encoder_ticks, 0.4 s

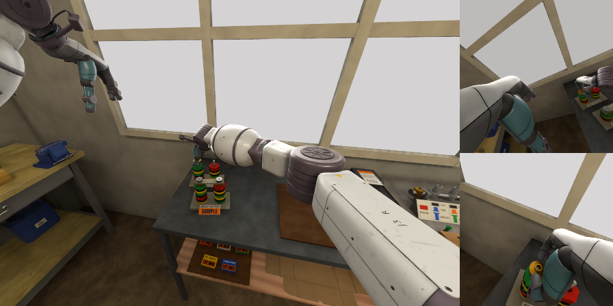R joints 99 -2 -92 52 59 -51 69, 910 265 151, -1 29 -96, 100 3 0, 19, tips 24 30 134, 26 84 136, 9 55 78. L joints 93 63 -36 102 66 -104 34, 669 461 530, 0 0 -100, -99 -17 0, 119, tips 22 14 152, 30 -130 154, 6 -130 154. Torso joints 524. Base. Camera 172 9 661, 85 9 -52, 10 -99 0
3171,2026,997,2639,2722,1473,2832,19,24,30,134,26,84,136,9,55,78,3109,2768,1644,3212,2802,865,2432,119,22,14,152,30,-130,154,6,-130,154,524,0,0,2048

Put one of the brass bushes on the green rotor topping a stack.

3155,2022,995,2628,2710,1485,2833,4,26,49,127,29,66,128,9,56,78,3109,2768,1644,3213,2801,864,2432,119,22,14,152,30,-130,154,6,-130,154,524,0,0,2048
